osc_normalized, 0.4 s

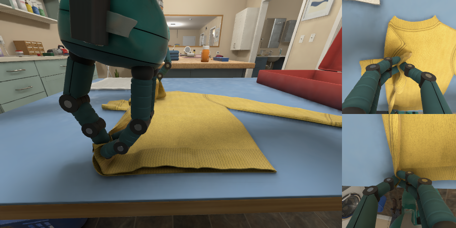R 323 73 39, 0 23 -97, -7 -97 -23, 0, tips 0 -8 146, 12 3 147, -12 4 147. L 577 50 64, -1 1 -100, -1 -100 -1, 0, tips 0 9 145, 12 -5 147, -12 -5 147. Base. Head 0 24. Camera 187 0 132, 91 0 -41, 0 -100 0

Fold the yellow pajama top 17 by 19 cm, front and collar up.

[-0.007, -0.046, -0.015, 0.098, 0.005, -0.012, 1.00, 0.000, 0.000, 0.000, 0.000, 0.000, 0.000, 0.000, 0.000, 0.000, 0.000, -0.102, -0.078, 0.002, 0.000, -0.032, 1.00, 0.000, 0.000, 0.000, 0.000, 0.000, 0.000, 0.000, 0.000, 0.000, 0.000, 0.000, 0.000, 0.000, 0.000]
